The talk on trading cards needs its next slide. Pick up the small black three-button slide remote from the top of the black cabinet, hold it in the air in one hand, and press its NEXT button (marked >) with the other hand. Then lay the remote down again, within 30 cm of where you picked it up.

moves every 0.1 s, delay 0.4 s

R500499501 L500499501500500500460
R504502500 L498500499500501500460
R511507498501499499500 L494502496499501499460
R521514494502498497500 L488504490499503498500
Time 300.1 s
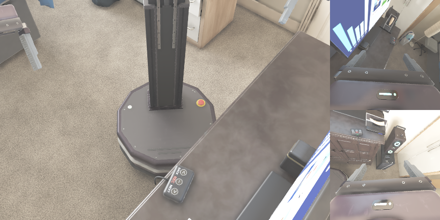C557 R423625350534567434441460430110e376575468 L570617370457564436410473534110e630610471

R531521489503497496500 L481506483498505497460
R537525487503496496500 L476508478498507496460
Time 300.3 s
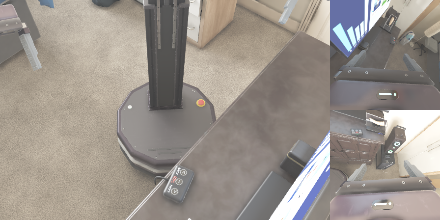C557 R423625350534567434441460430110e376575468 L570617370457564436410473534110e630610471

R540527487504496495500 L473509475497508495460
R540527488504496494500 L472510475496509495460
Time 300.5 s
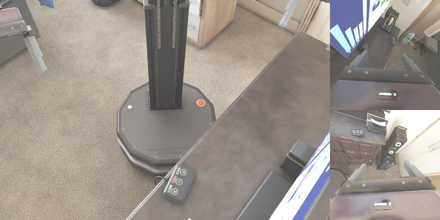C557 R426627349535567435441461429110e375575466 L568617369457564436410474535092e630609470

R541527488504495494500 L471511476496509495460
R541527488504495494500 L471511476496509495466
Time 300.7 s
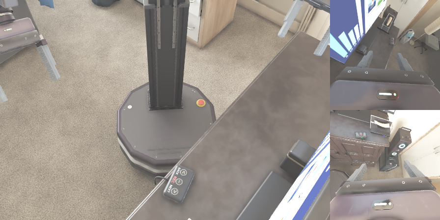C557 R434632346539567437442465426110e373578458 L564619364456564438411477540069e632604466

R541527488505495494500 L471512476497510495500
R541528488505495494500 L472513475497510495500e487471457
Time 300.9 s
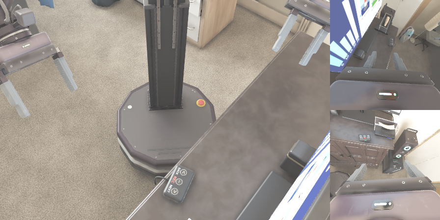C557 R443639343544568441443470423110e371584449 L558621358454565439413482546041e633596460

R541527488504495494500 L473514475496509495500e483473458
R540527488504495494500 L475515478496508495500e480475461
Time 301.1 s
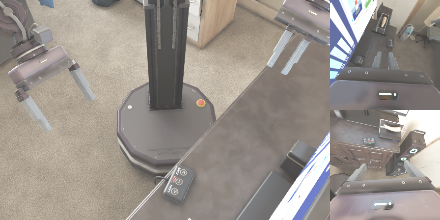C557 R452645340549567445445475420110e371591439 L551624353453565441416486552013e633587453

R540527488504495494500e522528466 L478514481497507496500e480480465
R540528488504496494500 L483512487498505497500e483485473
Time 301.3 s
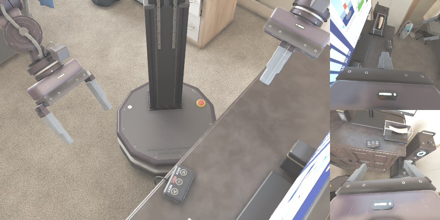C557 R461651337554567450447481417110e373599430 L545627347451566443420491559000e631579444

R539527487504496495500 L490509492499503498500e487489482
R535525489504496496500 L495504496499502500500e492494490
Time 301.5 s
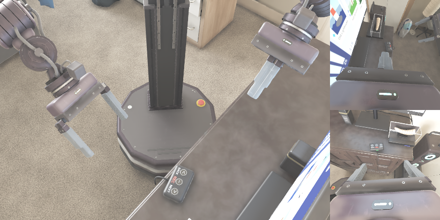C557 R470657334559566454450486415110e377606422 L539631341450567445423495564000e628573435

R529520490503497496500
R521515493 L500499502
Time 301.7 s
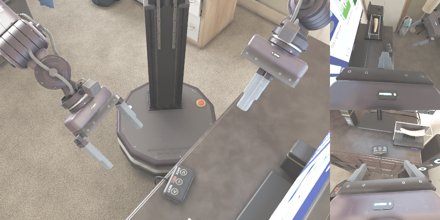C557 R481665330565564460453492412110e384615412 L534635336449568447427499568000e622567425

R513510497500499499500
R506505499
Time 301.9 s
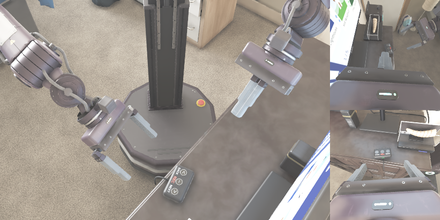C557 R489671327568564464456497410110e390621406 L533636335449568447428500569000e620565423

R502501500500500499500
hold
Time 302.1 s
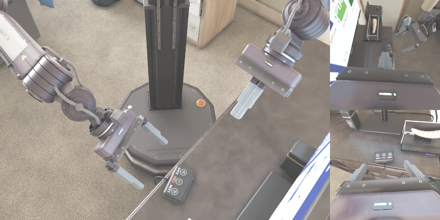C557 R493674325570563466457499410110e392622404 L533636335449567447428500569000e620565423

hold
hold
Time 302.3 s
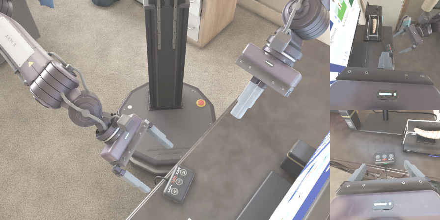C557 R496676324571562466457499410110e395624402 L533636335448567447428500569000e620565423

hold
hold
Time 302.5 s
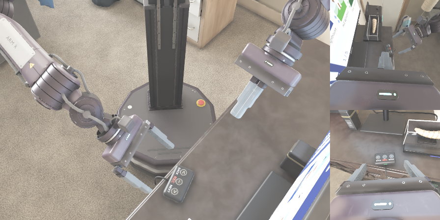C557 R496676324571562466457500410110e395625402 L533636335448567447428500569000e620565423

R499498502 L501499502
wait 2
L500499502
hold
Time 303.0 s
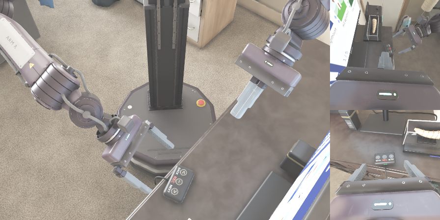C557 R496676324571562466457500410110e395625402 L533636335448567447428500569000e620565423

R501500501
R505503499
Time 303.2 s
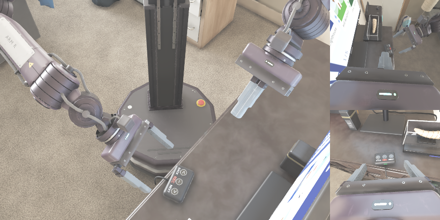C557 R496676325571562466457500410110e395624402 L533636335448567447428500569000e620566423

R509508497
R516515494 L500499501
R521519492501500500500
R519518493
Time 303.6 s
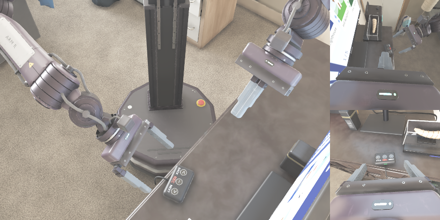C557 R496676324571562466457500410110e396625402 L533636335448567447428500569000e620566423

R514513494500500500460
R509510497499500501460
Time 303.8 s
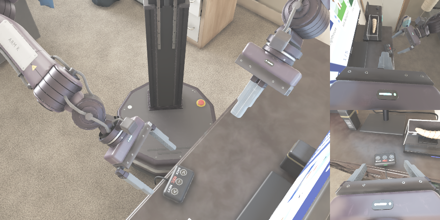C557 R498678324571562466457500410110e397626401 L533636335449567447428500569000e620566423

R506506499499500500460
R503502500
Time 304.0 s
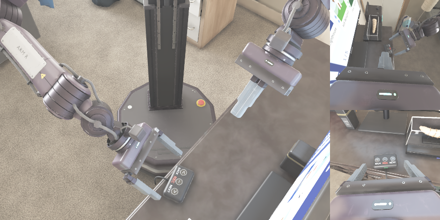C557 R502683322571562467457501410110e401628398 L533636335449567447428500569000e620565423

hold
R499499501500500500460
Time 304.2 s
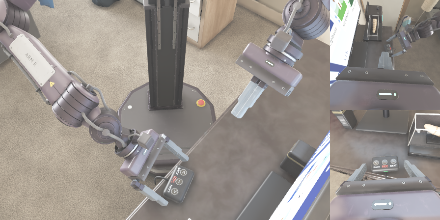C557 R506686320571562467457501410110e405630397 L533636335448567447428500569000e620565423

R499499501500500500460
R499499501500500500490
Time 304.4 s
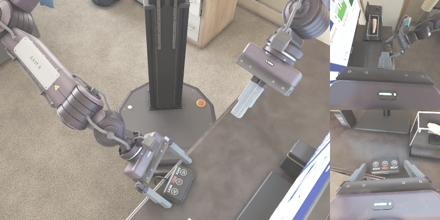C557 R507687319571562467458500409110e406631396 L533636335448567447428500569000e620565423

R499499501500500500490
R499499501500500500490
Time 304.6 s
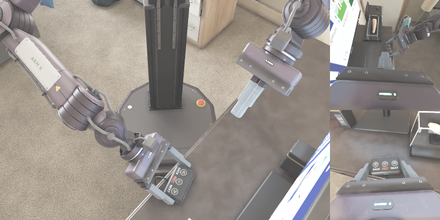C557 R508688319571562467457500409085e407631396 L533636335448567447428500569000e620565423

hold
R500499501
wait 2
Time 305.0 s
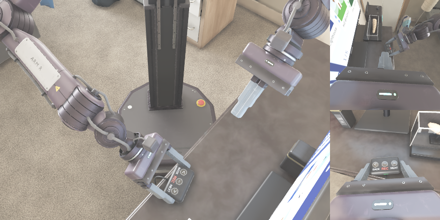C557 R507688319571562467458500409085e406631396 L533636335448567447428500569000e620565423

R500491502 L498501499
R502482503500498500500 L495503496
R507472505500494500500 L491507493
R513466510500491500500 L488511490500500499500
R520465515500489500500 L486514487
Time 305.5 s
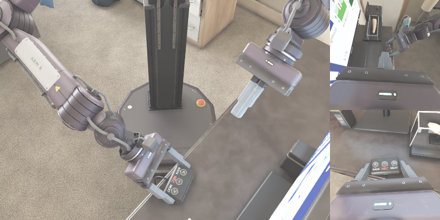C557 R508688319571562467458500409085e406631396 L533636335448567447428500569000e620565423

R524467518500488500500 L486516487
R527470519500488500500 L488517489
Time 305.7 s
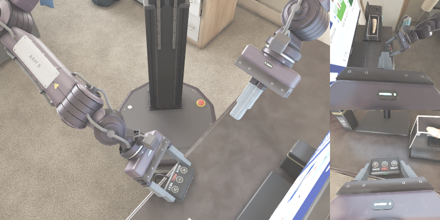C557 R508684320571562468458500409085e406629396 L532636334448567447428500569000e619565422

R527473519500489500500 L490515491
R519478515500492500500 L493511495
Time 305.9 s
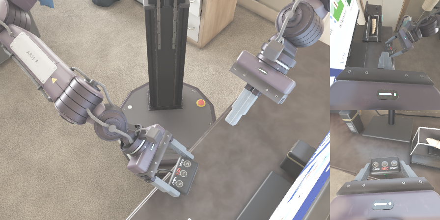C557 R512675322574562474466500406085e407625392 L529640331449568447428500570000e615565415

R510484509500495500500 L496507498
R504491505500497500500
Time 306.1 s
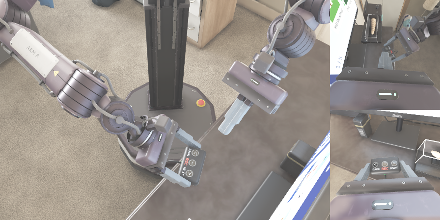C557 R516670325575562479473500404085e408624391 L526643328449568447428500570000e613565413

L499500501
hold
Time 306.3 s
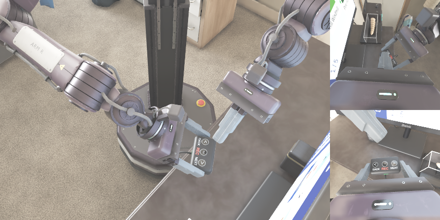C557 R522664329577562486481500402085e411622388 L524647326449568447428500569000e611566409

hold
hold
